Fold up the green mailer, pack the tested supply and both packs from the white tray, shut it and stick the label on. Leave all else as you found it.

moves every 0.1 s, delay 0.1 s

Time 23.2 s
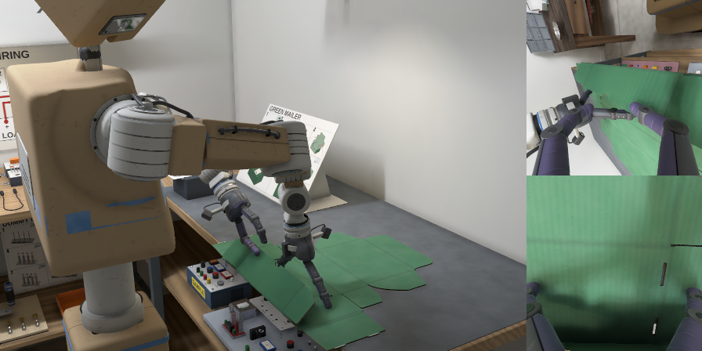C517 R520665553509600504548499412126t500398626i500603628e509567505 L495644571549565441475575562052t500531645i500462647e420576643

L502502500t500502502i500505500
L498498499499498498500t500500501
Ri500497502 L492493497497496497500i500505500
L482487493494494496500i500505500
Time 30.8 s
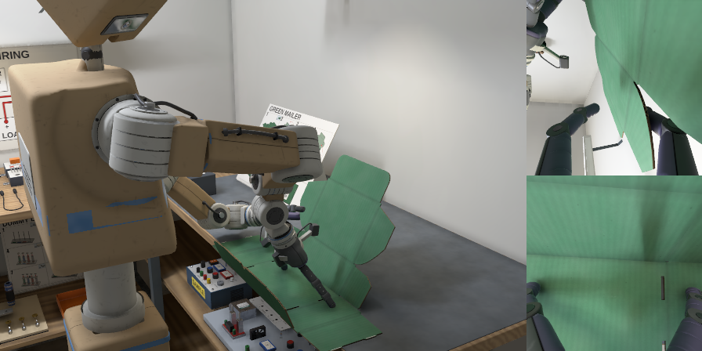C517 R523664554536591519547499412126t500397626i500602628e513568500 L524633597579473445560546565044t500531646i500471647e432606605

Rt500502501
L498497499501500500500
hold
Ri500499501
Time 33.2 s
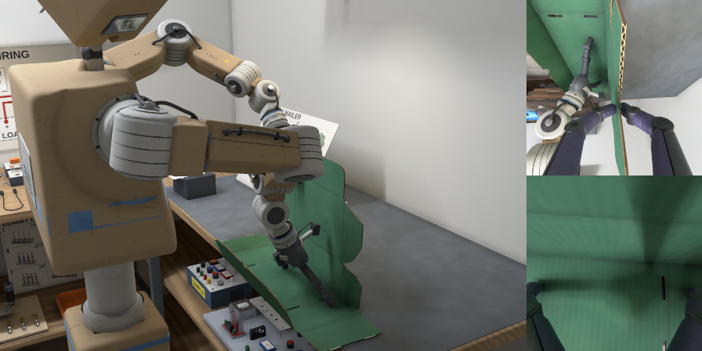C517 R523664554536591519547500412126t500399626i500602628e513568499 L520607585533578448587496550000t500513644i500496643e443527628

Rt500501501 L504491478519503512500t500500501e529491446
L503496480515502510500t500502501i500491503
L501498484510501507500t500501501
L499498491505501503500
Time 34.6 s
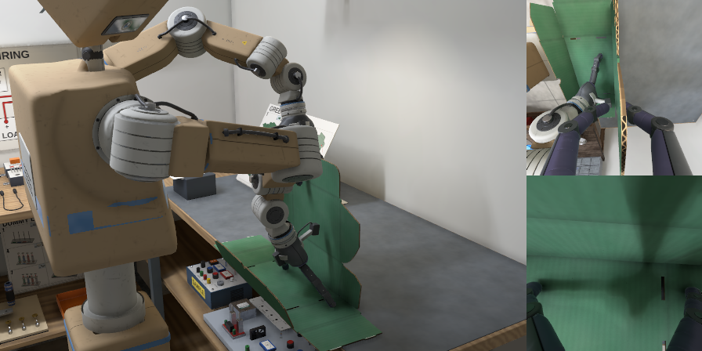C517 R524664554537591519547499412126t500399626i500602629e513568500 L522604576514595474589499545014t500516646i500485646e455521604

R496505497500499501500
Rt500501501
Ri500498501
Ri500497501
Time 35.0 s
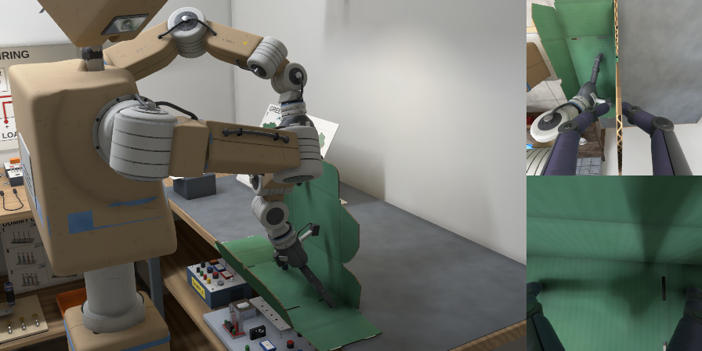C517 R523664554537591519547500412126t500399626i500604628e513568499 L522604576513596474589500545013t500515646i500485646e455521603

Li500502500
L500499500t500501500i500504500
L501499501
L501499500i500504500
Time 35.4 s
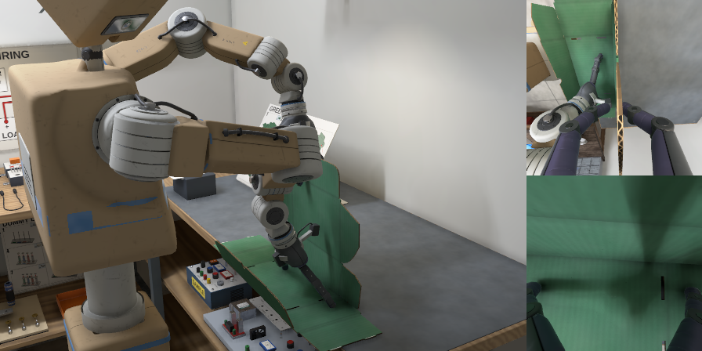C517 R524664554537591519547499412126t500398626i500602629e513568500 L522604576513596474589500545012t500516646i500487646e455521603

Li500505500
hold
Li500505500
Lt500499500i500501500
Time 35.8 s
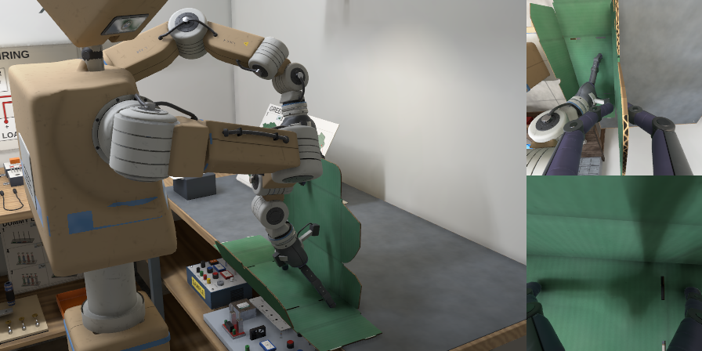C517 R524664554537591519547499412126t500398626i500602629e513568500 L523604576513596474589500545008t500517646i500492646e456522603

Ri500500499 Lt500491497i500511495
Lt500481492i500523486
Lt500473485i500534475
Rt500504503i500497502
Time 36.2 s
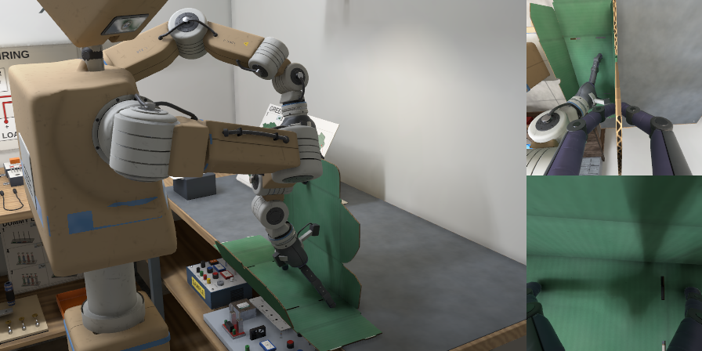C517 R524664554537591519547499412126t500398626i500602629e513568500 L523605576513596474589500545000t500512645i500498644e456522603

Rt500513511i500486509 Lt500475486i500532476
L498500499i500532477
R497501498t500512510 L498501499
R497497498t500512509 L498502499
R496487497t500518512i500487508 L498503499
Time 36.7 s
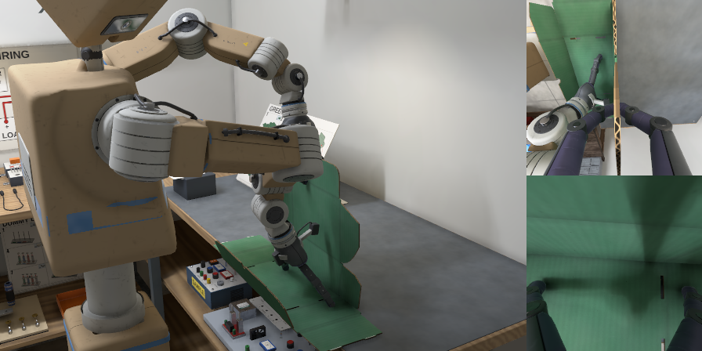C517 R523663554536591519547500412126t500402631i500598632e513568499 L523605576514596474589500545000t500511644i500498644e456522603

R495475496499500500500t500516511i500488508 L497504499
R491463495t500513508i500489507
R487456493500501501500t500509506i500488508 L496504499
R488458488503504503500t500509504i500488507
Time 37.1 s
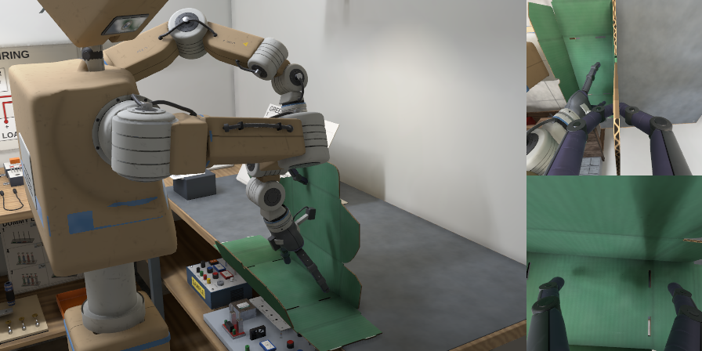C517 R520651552536591519547500412126t500421643i500584641e515561498 L523605576514595474589499545000t500511644i500498644e456522603

R493464481507508507500t500507502i500489505e516472476
R499473473512514512500t500507500i500488502e525476457 L498504499
R505482466516519517500t500504500i500489501e528495433
R509488463517522521500t500504500i500488500e525511417
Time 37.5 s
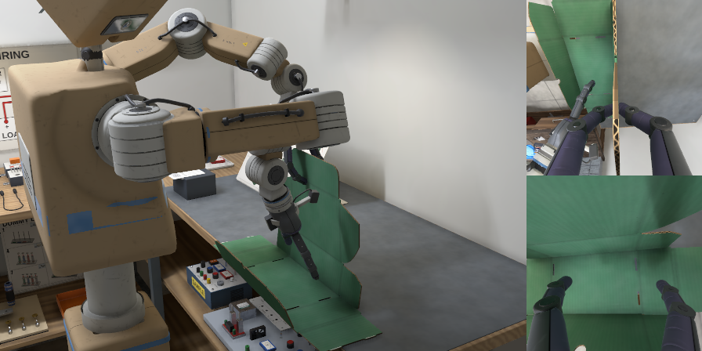C517 R518638544528592527532518407122t500430646i500569647e523550488 L523605576514595473589499545000t500511644i500498644e456522603

R510491461517522523500t500509500i500489500
R511491461517523525500t500510500i500489500
R511491461516522526500t500509500i500489500
R511493466513521526500t500507500i500489500
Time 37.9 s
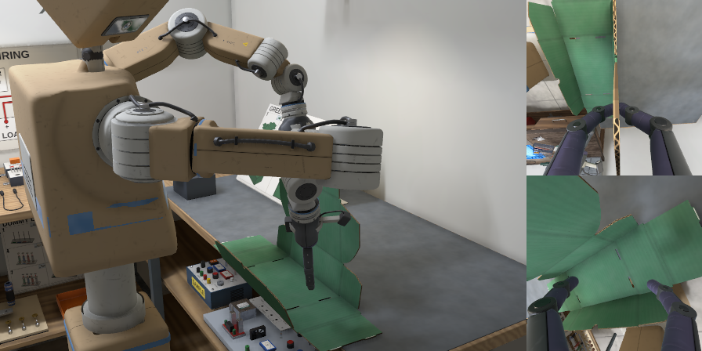C517 R524634526505589546483546413096t500441646i500554647e528556442 L523605576514595474589499545000t500511644i500498644e455522603

R513497472511520527500t500506500i500489500
R519503480510519528500t500507500i500489500
R524509489509518529500t500507500i500488500
R529514497507518530500t500508500i500488500
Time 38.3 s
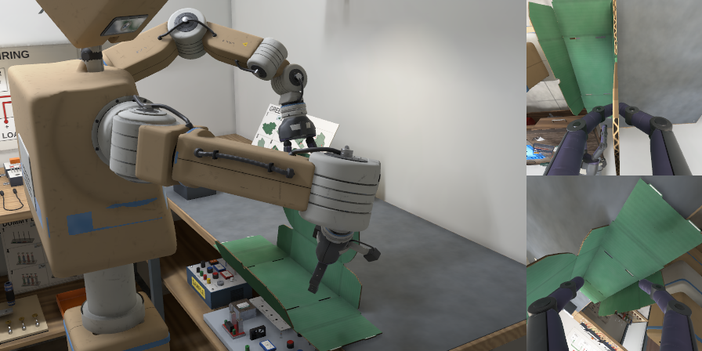C517 R530635517488581558446543428078t500448646i500543647e524560428 L523605576514596474589499545000t500511644i500498644e455522603

R532518502505517532500t500509500i500489500
R531518504504515530500t500509500i500495500
R529517504503513525500t500508500i500495500
R523514503501509518500t500511500
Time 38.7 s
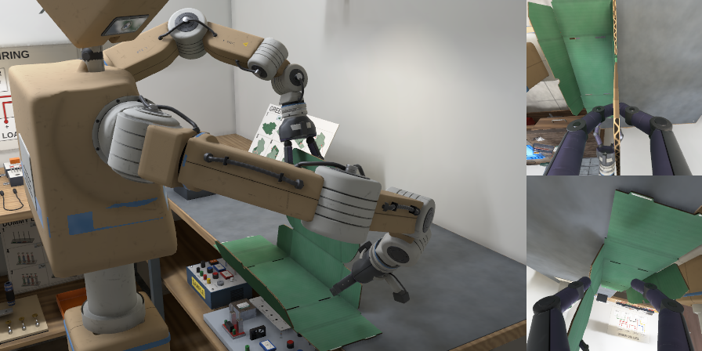C517 R544642518468566568417515446057t500459646i500532647e525567436 L523605576514596474589499545000t500511644i500498644e455522603

R515509502500505510500t500502500i500495499
R508503501500503504500t500513497i500478494
Rt500502500i500498500
Rt500504500i500504501
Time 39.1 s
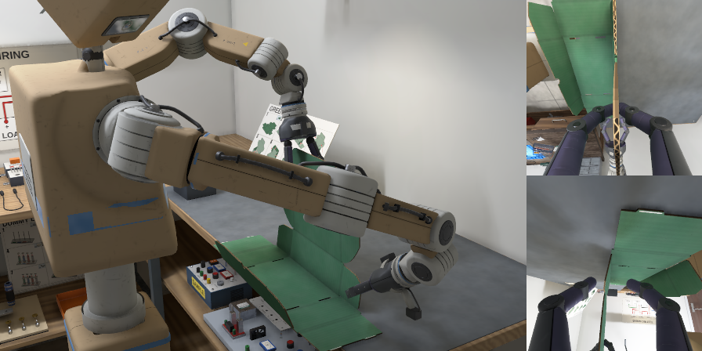C517 R550646519464561570412503452035t500469645i500521645e527571449 L523605576514595474589499545000t500511644i500498644e455522603

R498499500500500499500
hold
R498501505
R496503512
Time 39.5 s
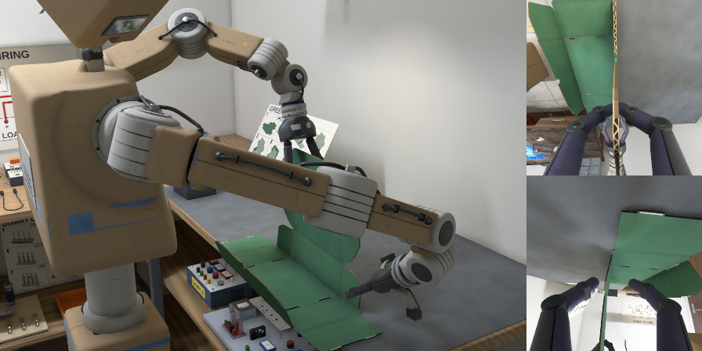C517 R550646519464561571412504452043t500469646i500529647e527572449 L523605576514596474589499545000t500511644i500498644e455522603

R493506519
R489509523
R484507516500500499500
R478503505499500497500
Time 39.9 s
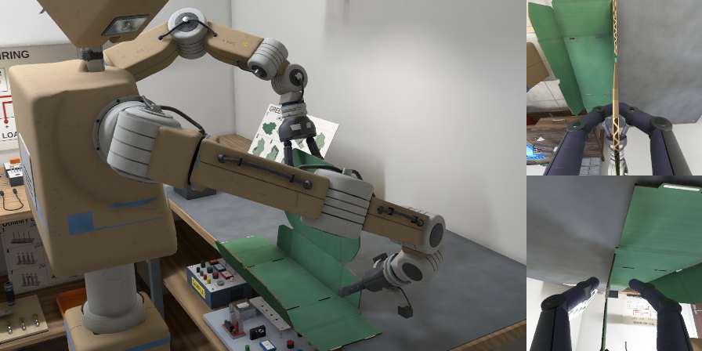C517 R547650528464561570412504452043t500469646i500529647e526574455 L523605576514595474589499545000t500511644i500498644e455522603

R473499497499499494500
R470497494499498492500
R468496499498499490500
R467496506497500488500
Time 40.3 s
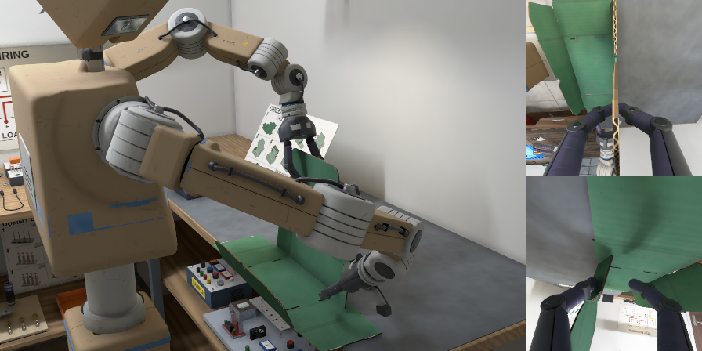C517 R536650526470566569414512451045t500468646i500529647e524576442 L523605576514596474589499545000t500511644i500498644e455522603

R470497514496501487500t500502500
R473499520495502487500t500503500
R478499525496505487500e502503513
R484500528497507488500t500502500
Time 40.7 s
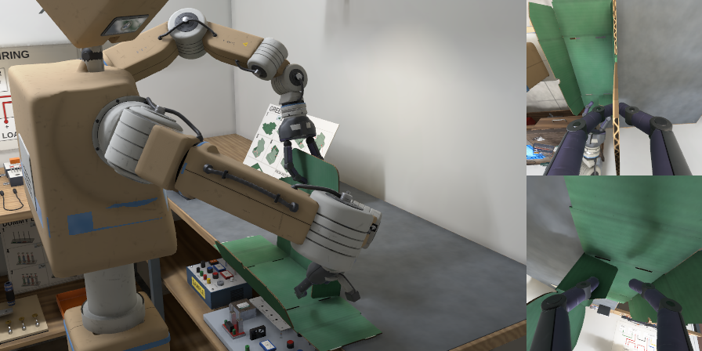C517 R524650533485575565416525452043t500469646i500529647e522577436 L523605576514596474589499545000t500511644i500498644e455522603

R492501528497509489500
R497502527497510490500
R501501525499510492500
R504501522499509493500
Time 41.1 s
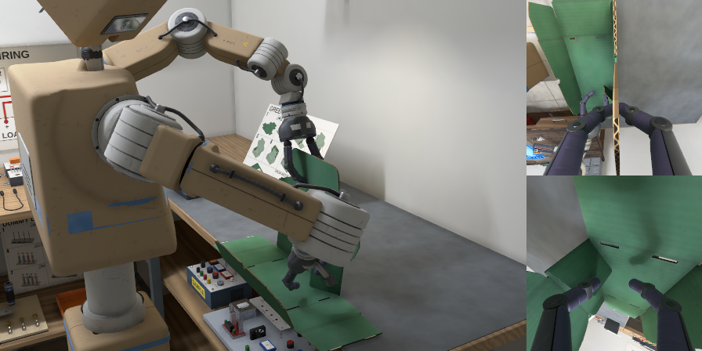C517 R522651544506578563415536462041t500471646i500529647e523580445 L523605576514596474589499545000t500511644i500498644e456522603

R503497512t500499500
R500491502500501499500
R497480491501497502500t500498500
R494469484501494504500
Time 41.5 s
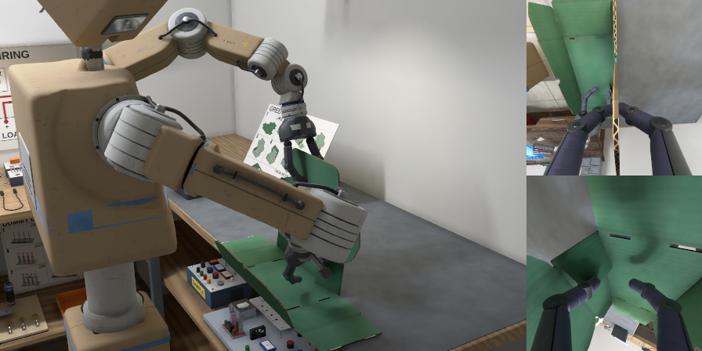C517 R523649548512578562414540467042t500471646i500529647e523581451 L523605576514595474589499545000t500511644i500498644e456522603

R486469475501493503500t500498500
R476477466502493500500
R468487460503494496500
R462494456504494494500
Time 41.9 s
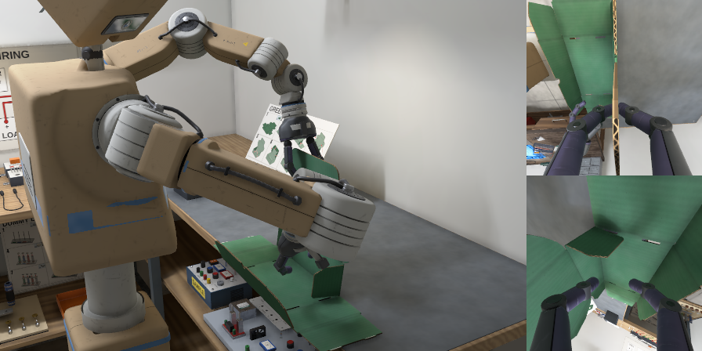C517 R516638536505576565417540460044t500469646i500529647e524575439 L523605576514595474589499545000t500511644i500498644e456522603

R459500454504494493500
R460507456504494493500
R461512458504495494500
R465515461504496494500
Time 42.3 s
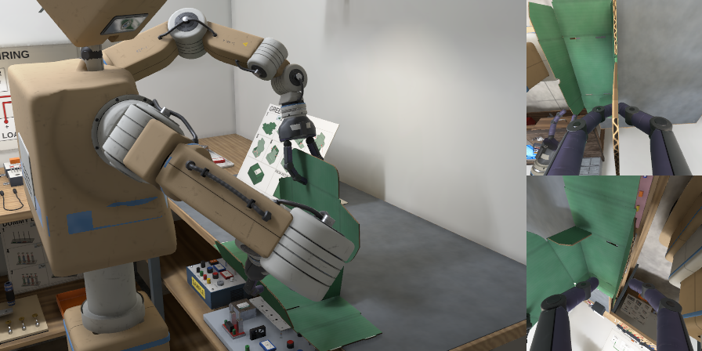C517 R500639516507572570425550456044t500469646i500529647e513576417 L523605576514596474589499545000t500511644i500498644e456522603

R476522472503497495500
R489530486t500501500e488509494
R501531497501499499500e498512505
R511526503
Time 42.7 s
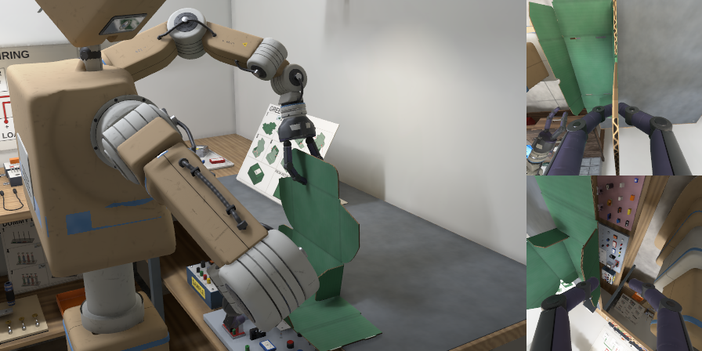C517 R492650507508569572429555455043t500469646i500529647e501579405 L522605576514595474589499545000t500511644i500498644e456522603

R517515505
R522502507499501501500
R523494511497502503500
R521490515495503505500t500499500
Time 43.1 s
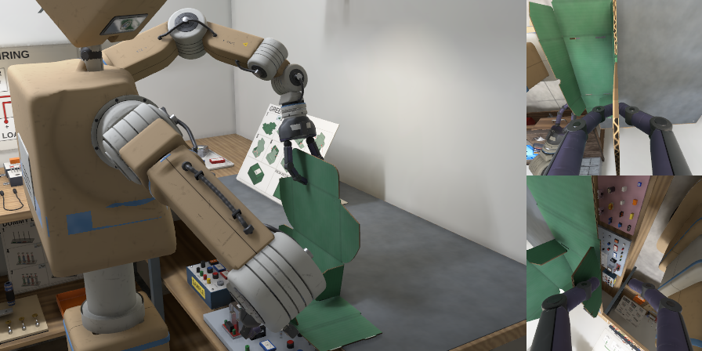C517 R501655509508569572428554456042t500470646i500529647e503581408 L523605576514596474589499545000t500511644i500498644e456522603

R517488520494505507500
R511488523494506508500
R505489526494509510500
R500490528494514513500t500496501
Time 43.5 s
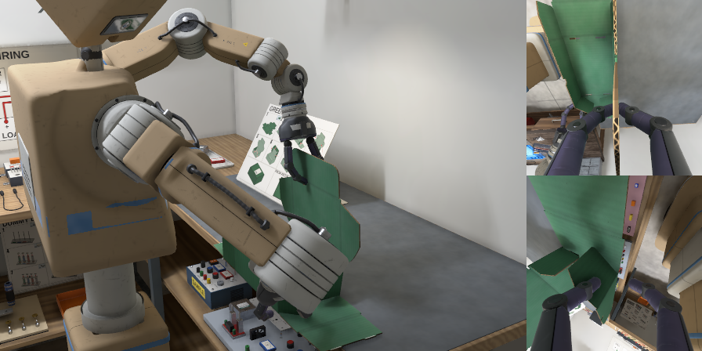C517 R507651519505576565418540460041t500472645i500529647e513581421 L523605576514596474589499545000t500511644i500498644e456522603

R497493527495518514500
R495495526495521514500t500496501
R492497524495523514500
R491499524496524514500e512503545
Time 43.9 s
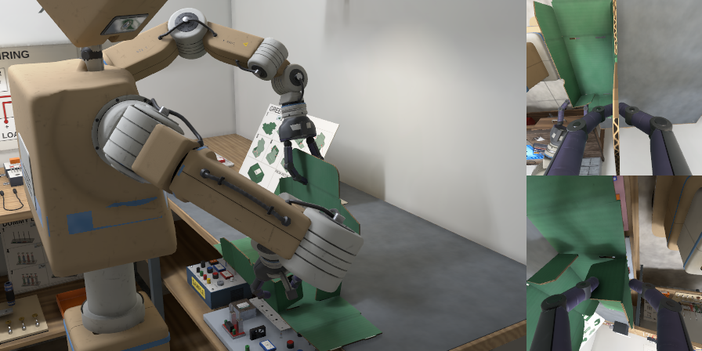C517 R506649529507581558404521481045t500468646i500529647e519583433 L523605576514596474589499545000t500511644i500498644e456522603

R491500522497526512500
R490500520498528511500t500501500
R488499517500529508500
R487499515500529505500t500502500
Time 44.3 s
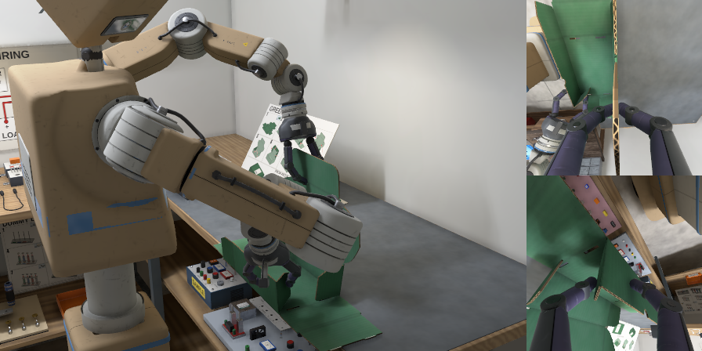C517 R502650538515585550403502526047t500467647i500531647e521586456 L523605576514596474589499545000t500511644i500498644e456522603

R489498511500523502500t500503499
R493496507500513500500e498495533
R500491500499498499500t500503499
R506484493499483498500t500503499
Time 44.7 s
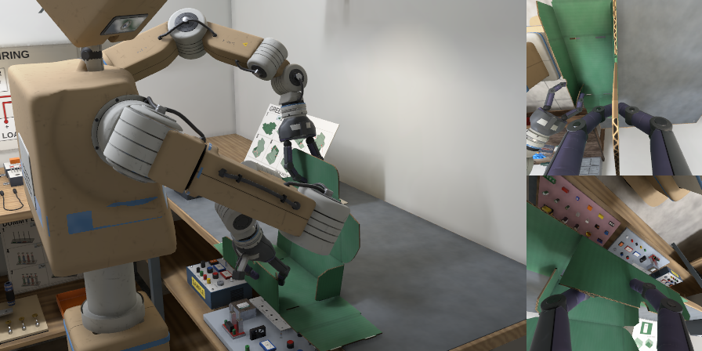C517 R500648540523585547409501542046t500469646i500531647e520585468 L523605576514595474589499545000t500511644i500498644e456522603

R509476487500475497500i500497499
R509469482500472495500
R507475472501470490500t500501500
R503489460503469486500t500499501
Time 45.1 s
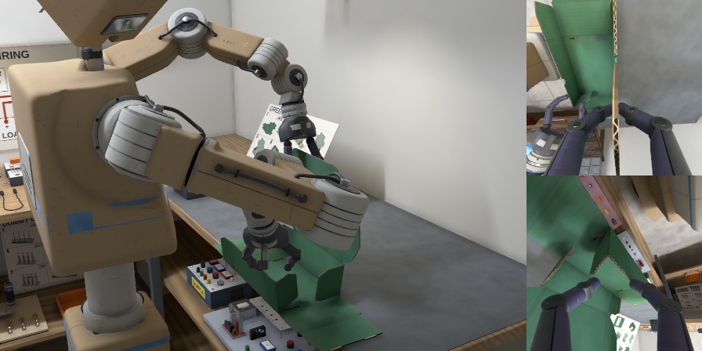C517 R504639535511584553401507510042t500471645i500530646e525578455 L523605576514595474589499545000t500511644i500498644e456522603

R500500451504469484500i500500501
R498507448505472483500
R496514460506485488500i500501500
R493523473508501494500
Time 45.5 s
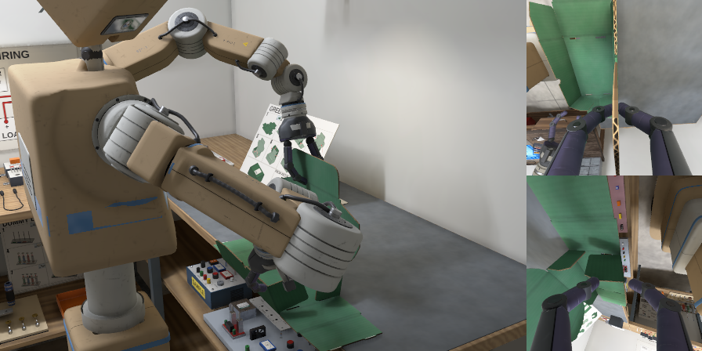C517 R504641513507578562410531471043t500470646i500529647e512577416 L522605576514596474589499545000t500511644i500498644e456522603

R491530484510515499500
R491531488512523502500
R491532488514526503500
R491532489515526503500e462536498
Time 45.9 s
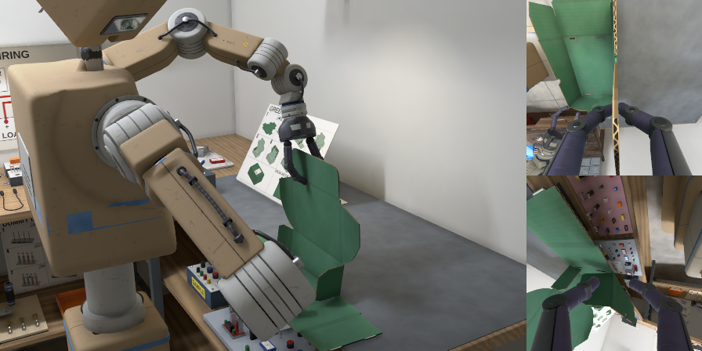C517 R501654508523568570405531502043t500470646i500530646e496587406 L523605576514595474589499545000t500511644i500498644e456522603

R493532498516526503500
R496530508517525504500
R497525513515520503500
R498518513511514502500
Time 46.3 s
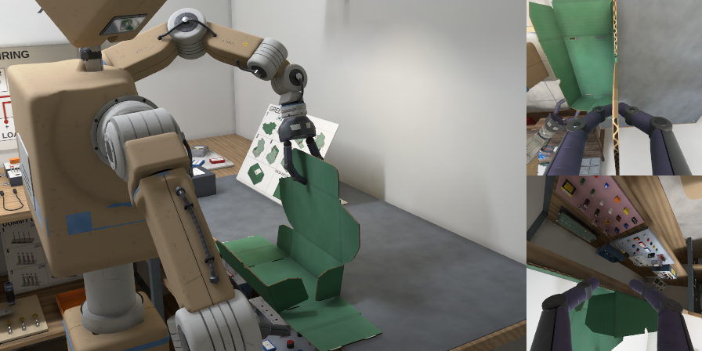C517 R501665509542555572409521536043t500470646i500530646e485600410 L523605576514595474589499545000t500511644i500498644e456522603

R498511509506508501500
hold
R499500501
hold
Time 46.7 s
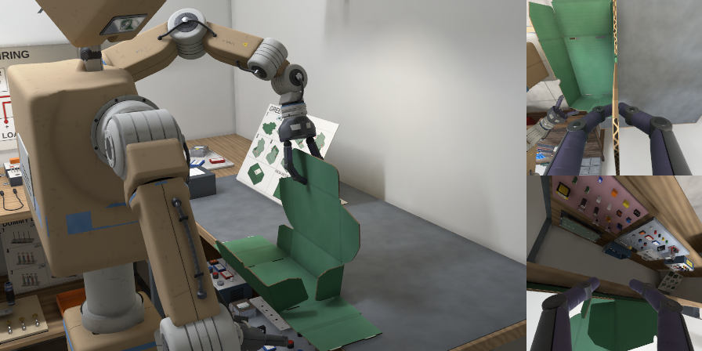C517 R501669512548550572413517546043t500470646i500530646e478607415 L523605576514596474589499545000t500511644i500498644e456522603

hold
hold
R499499501
R499499502
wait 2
R503499502t500497500i500502501 L498504500
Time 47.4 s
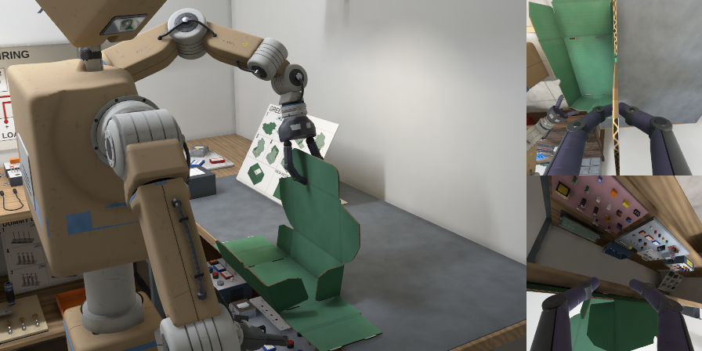C517 R501670512548550572413517546043t500470646i500530646e478608416 L523605576514595474589499545000t500511644i500498644e456522603

R507499504t500486500i500514501 L499504500
R511498506t500484500i500515500 L500504500
R514495507 L500504500
R511490503498496500500 L499504499
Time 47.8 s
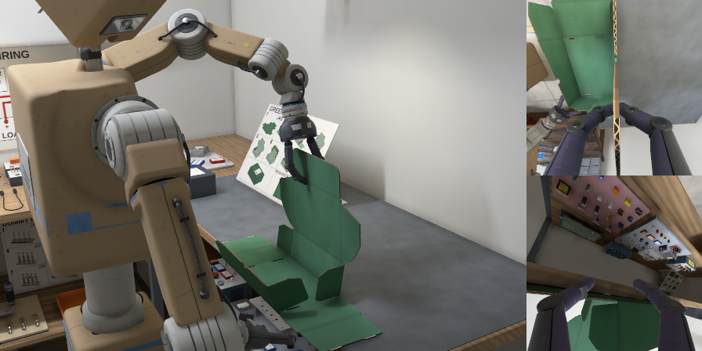C517 R504669514548550572413517546063t500459646i500539647e480608417 L523605576514596474589499545000t500511644i500498644e456523603

R506484498496491500500i500503500
R502480495493485499500
R500478494491479498500
R500476494489476498500
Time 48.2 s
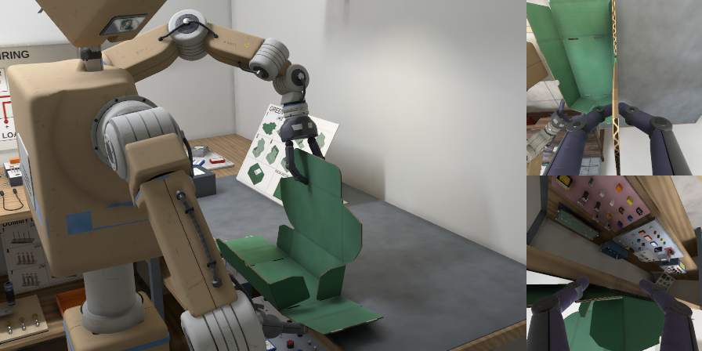C517 R507664514540554574408520535074t500454646i500545647e488601413 L524605576514596474589499545000t500511644i500498644e456523602

R500475494489476499500
R501474494490477499500
R503473494490478499500t500499499
R504472497490479499500
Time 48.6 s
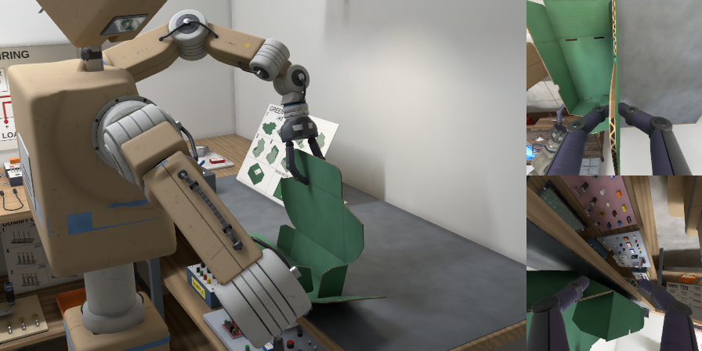C517 R507654511516565574403525499075t500454646i500546647e500584408 L524605576514596474589499545000t500511644i500498644e456523602

R506471501491480499500t500498499
R506472505491481499500
R506472508491481499500
R505473511490481499500e530485531
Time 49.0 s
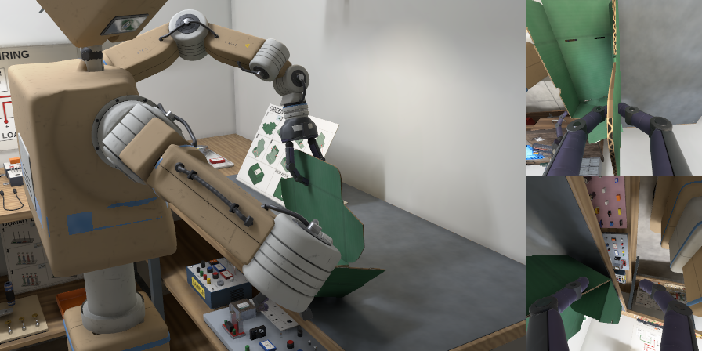C517 R509642511495575566410525465075t500454645i500546647e512573413 L524606576514596474589499545000t500511644i500498644e456523603

R504474514491482499500t500499501
R503475517491483499500
R500478518492484498500
R495484520496488493500t500497500
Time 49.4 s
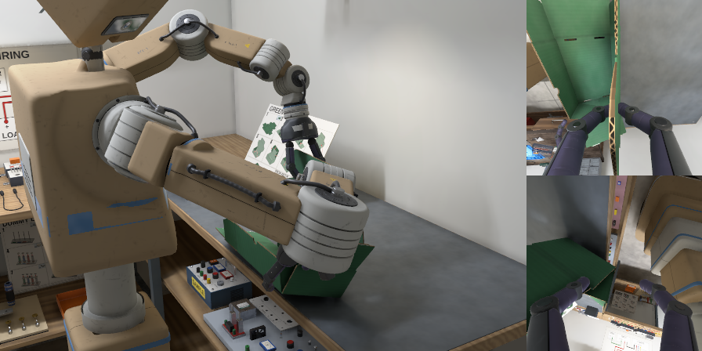C517 R511634515483582555420521443074t500455646i500546647e520569424 L524606577514596474589500545000t500511644i500498644e456523603

R489490521499491488500t500497500
R483499518501495483500
R480505516504498481500
R480508515506501482500
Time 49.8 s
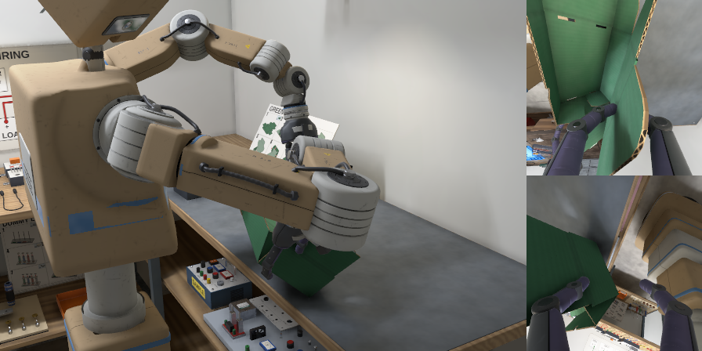C517 R508630522490585551432532434074t500455646i500546647e524568434 L523606577513596474589500545000t500511644i500498644e456523603

R481510515508504483500t500496500
R484513515508507486500
R489514515507509489500
R496513516503511492500 L494500496
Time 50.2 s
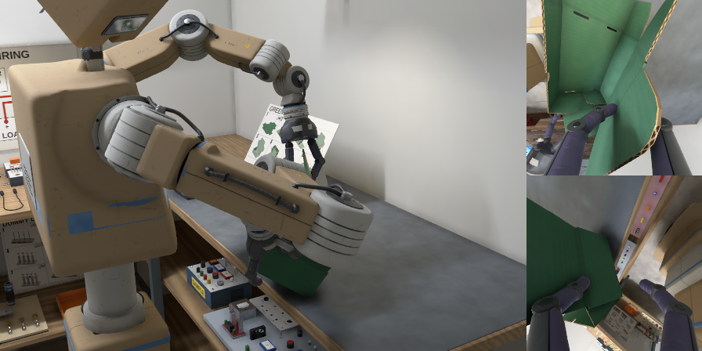C517 R502635528513579560438554443074t500455646i500546647e522579440 L523606577513596474590500545000t500512645i500498644e456523603

R503512517497511497500t500495500 L489500494
R508509520491509503500t500494500e514483565 L487501493
R513508520485508507500t500492500e516466568 L487502493
R515509516481504509500t500490500e512459554 L491502493
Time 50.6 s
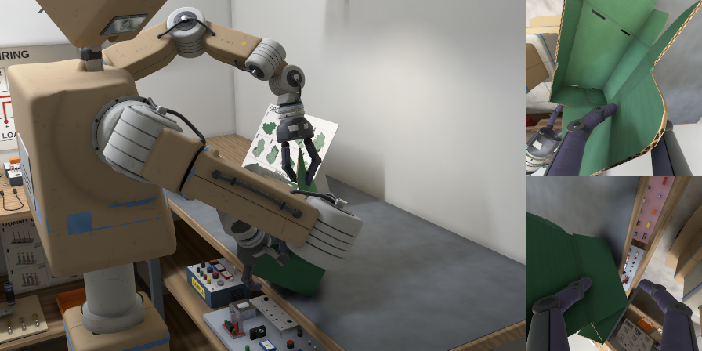C517 R502641534526579555432556452070t500459646i500546647e522583456 L521605576514596475589499545000t500513645i500498644e455521605

R513510513478497511500t500487500e508460540 L495503492
R510509509478490513500t500484500e505461532
R508508506479484512500t500481500e501467529
R507507503479480507500t500485500e495475535
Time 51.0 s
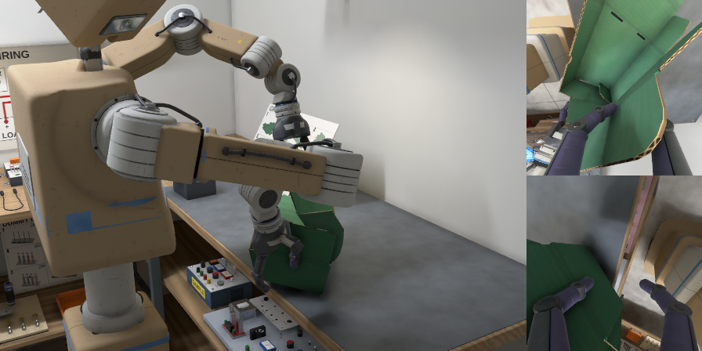C517 R507645536514594531427531439071t500458646i500546647e526567472 L519605577515596475589497545000t500514645i500498644e454520606

R505506502479478502500e490477543
R504506501479476496500t500495499e485476549
R504505501480474492500t500498499e481477551
R507504501482473489500t500498499e480485546
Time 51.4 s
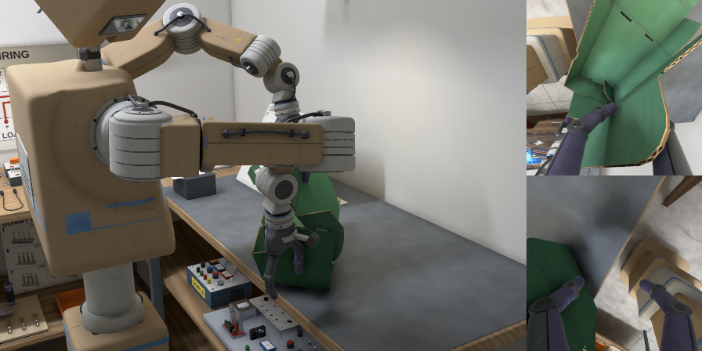C517 R510649532510599509451513414081t500448647i500546647e523555485 L519604577516596476589496545001t500514645i500497645e453519606

R510504501484473487500t500499499e480491540
R513503501486473487500
R513501502489473487500t500498498
R511502502493473487500t500498498
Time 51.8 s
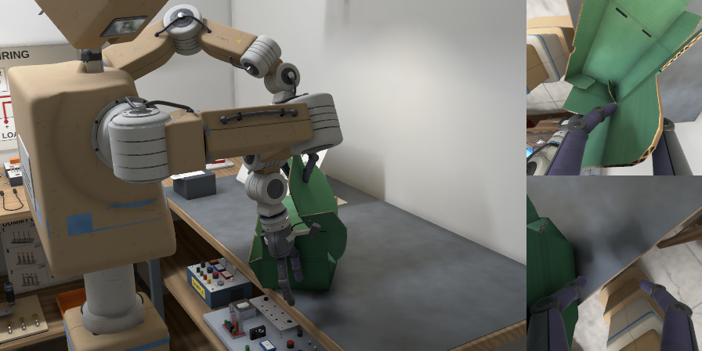C517 R515650531526597501483505402078t500451647i500546647e519553493 L520604576516596475590497544000t500514645i500497645e453520606

R509503502495474486500t500498498
R509504504499478484500
R509505506502481482500e492514510
R510507508504483481500t500498500e494519508
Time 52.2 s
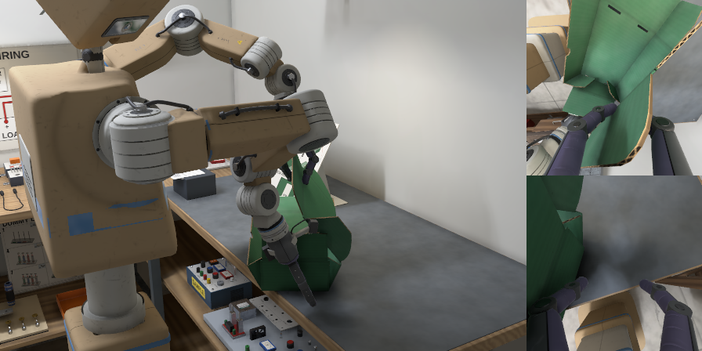C517 R522652532547588512523501403076t500452645i500546647e516555498 L519605575515596475590498544000t500513645i500497645e454520606

R510507508506485482500 Li500534474
R507505506505488485500e497519502
R504503504503491489500t500500501e498519497
R502502503502496494500e500512497
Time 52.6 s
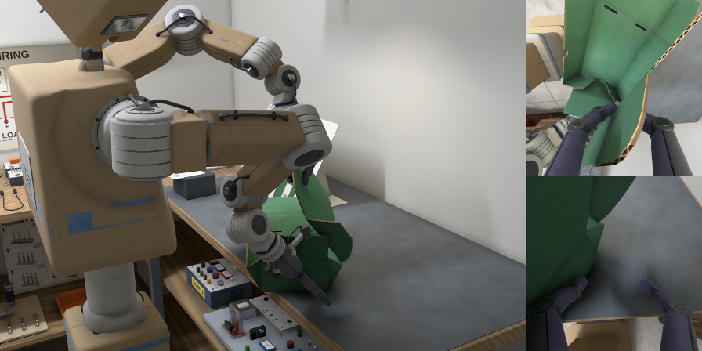C517 R526654535560575529542501409077t500452645i500546647e515561499 L519605575515596475589498545000t500513644i500497645e454520606

hold
Rt500497500
hold
hold
